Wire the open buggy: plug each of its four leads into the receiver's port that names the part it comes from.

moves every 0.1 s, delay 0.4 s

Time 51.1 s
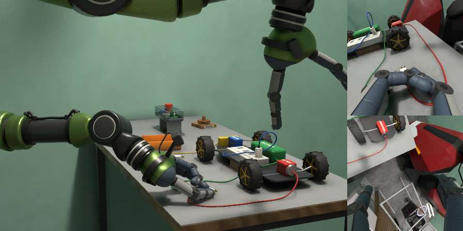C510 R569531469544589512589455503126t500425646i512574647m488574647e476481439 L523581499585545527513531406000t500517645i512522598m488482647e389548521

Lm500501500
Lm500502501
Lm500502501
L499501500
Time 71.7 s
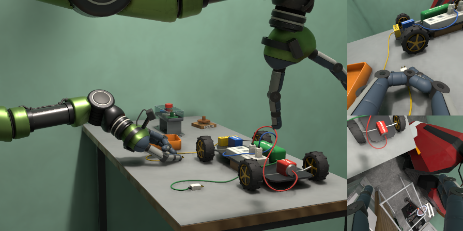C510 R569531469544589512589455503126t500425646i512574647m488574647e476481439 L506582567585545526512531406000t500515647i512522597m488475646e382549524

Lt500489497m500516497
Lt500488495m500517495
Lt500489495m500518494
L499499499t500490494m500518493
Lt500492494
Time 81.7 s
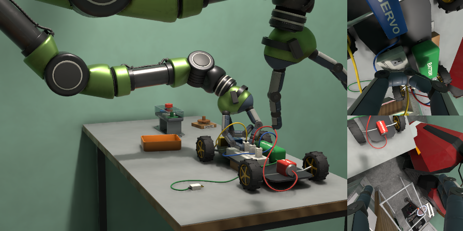C510 R569531469544589512589455503126t500425646i512574647m488574647e476481439 L551571547521589458597475495000t500508644i512522597m488486645e440525543

Lt500493498
Lt500488495
hold
hold
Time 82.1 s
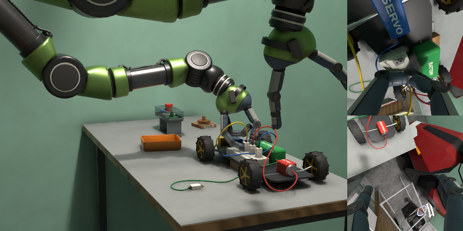C510 R569531469544589512589455503126t500425646i512574647m488574647e476481439 L550570548522589459596473494000t500514648i512522597m488490645e439527543

Lt500516500m500489499
Lt500515499m500490498
Lt500514498
Lt500510499m500487500
Lm500492502
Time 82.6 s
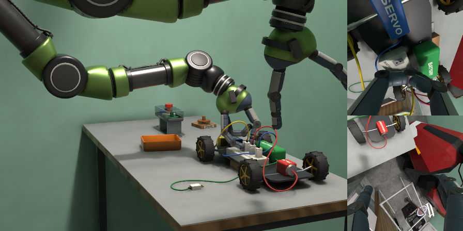C510 R569531469544589512589455503126t500425646i512574647m488574647e476481439 L550570548522589460596474494000t500513648i512522597m488490645e439527543

Lt500508503m500496502
Lt500506505m500496503
Lt500502505m500494504
L501499499t500501505m500493504
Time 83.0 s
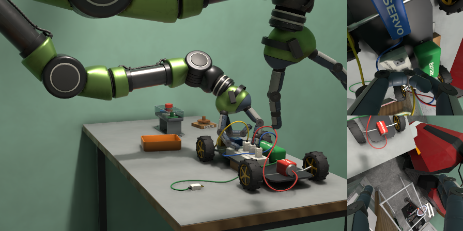C510 R569531469544589512589455503126t500425646i512574647m488574647e476481439 L550571548522589460596474494006t500524645i512522597m488480643e439527543

Lm500492503
Lt500503501
Lt500504498m500493501
Lt500510496m500494500
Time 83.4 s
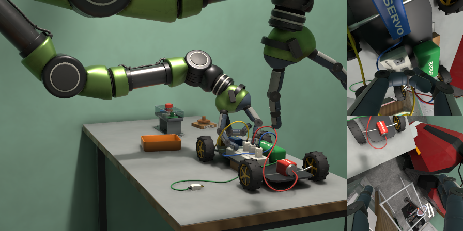C510 R569531469544589512589455503126t500425646i512574647m488574647e476481439 L550570548522589460596474494007t500523649i512522597m488477645e439526543

Lt500510495m500494499
L500500498500498499500t500510495m500494499
L501495498501495498500
L502493498501495498500t500509501
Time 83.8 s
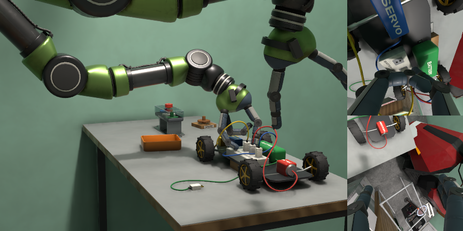C510 R569531469544589512589455503126t500425646i512574647m488574647e476481439 L550570548522589459596474494006t500521649i512522597m488475646e439526543

L501494498501496499500t500508504m500498502
Lm500503501
Lt500507502m500505500
Lt500507502
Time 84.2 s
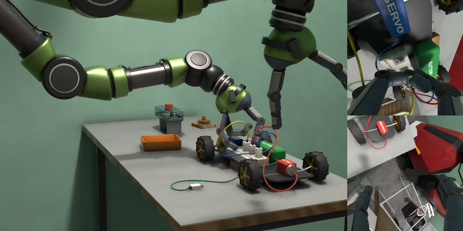C510 R569531469544589512589455503126t500425646i512574647m488574647e476481439 L550570547523589460596474496010t500524643i512522597m488474644e438527543

Lt500507501m500503500
Lt500506500m500510502
Lt500499500m500513500
Lt500485501m500514499
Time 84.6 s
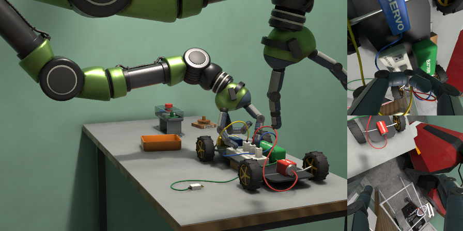C510 R569531469544589512589455503126t500425646i512574647m488574647e476481439 L550569547525589461596473499012t500526645i512522597m488473645e437528542

Lm500516496
Lt500487501m500514496
Lm500516495
Lt500495500m500517494
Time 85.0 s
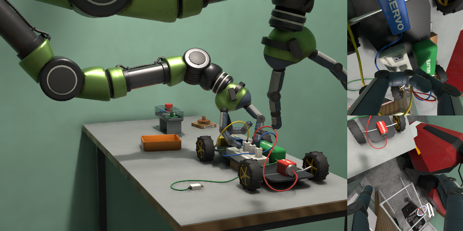C510 R569531469544589512589455503126t500425646i512574647m488574647e476481439 L551569547525589461596473499006t500526645i512522597m488483646e437528542

L500498500t500492499m500516494
Lt500489498m500515494
Lt500488498
Lt500490498
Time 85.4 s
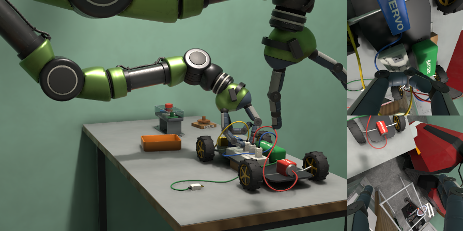C510 R569531469544589512589455503126t500425646i512574647m488574647e476481439 L551569547524589461596473499000t500514647i512522597m488489645e437528542

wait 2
L498502498502500496500
L497505497504500492500
L496507497505500489500
L495508497505500489500
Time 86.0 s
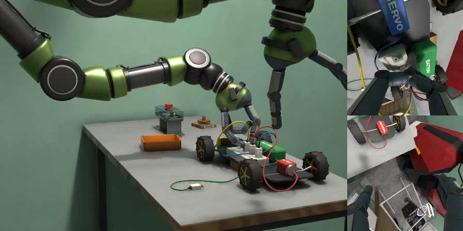C510 R569531469544589512589455503126t500425646i512574647m488574647e476481439 L551569547525589461596473499000t500512649i512522598m488489646e437528542

L495508497504500490500
L496506498504500491500
hold
hold
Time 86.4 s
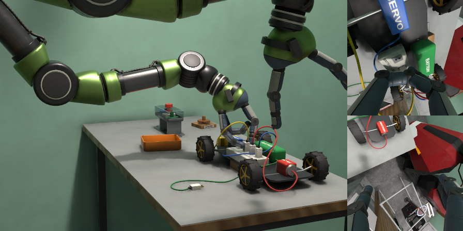C510 R569531469544589512589455503126t500425646i512574647m488574647e476481439 L550569547531588464594466498000t500513649i512522598m488490646e434531540

L500505499499500503500t500488496m500513495
L502504499497500508500
L502502500496500510500
L502499500497500509500
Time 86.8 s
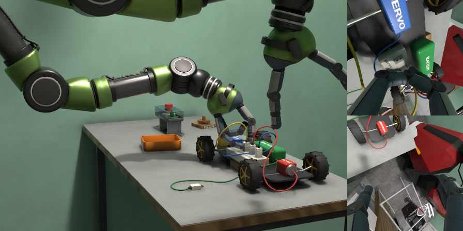C510 R568531469544589512589455503126t500425646i512574647m488574647e476481439 L549569547541585468590456496000t500515650i512522598m488491645e429534539

L501498500
hold
hold
hold
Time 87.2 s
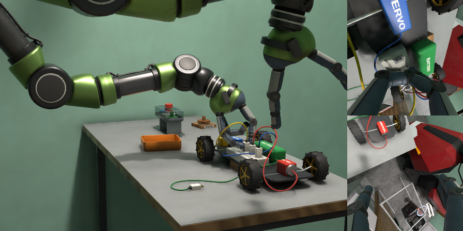C510 R568531469544589512589455503126t500425646i512574647m488574647e476481439 L550569547535587465592461498000t500514650i512522598m488491645e431532540

Lt500506500m500495500
Lt500516499m500490498
Lt500513498
Lt500512499m500490498
Lt500499499m500489501
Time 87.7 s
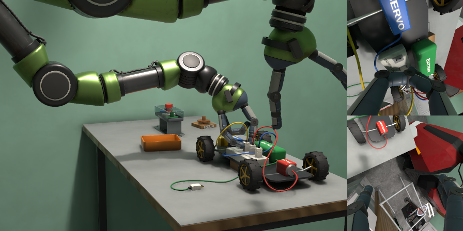C510 R569531469544589512589455503126t500425646i512574647m488574647e476481439 L550569547531588464594466498000t500513649i512522598m488490646e433531540

Lt500493499m500493502
Lt500488499m500497502
Lt500492499
Lt500498499m500501501
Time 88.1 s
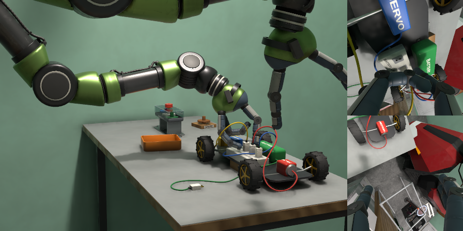C510 R569531469544589512589455503126t500425646i512574647m488574647e476481439 L550569547531588464594466498006t500525648i512522597m488481644e433531540

Lm500501502
Lt500502500m500501502
hold
Lt500501500
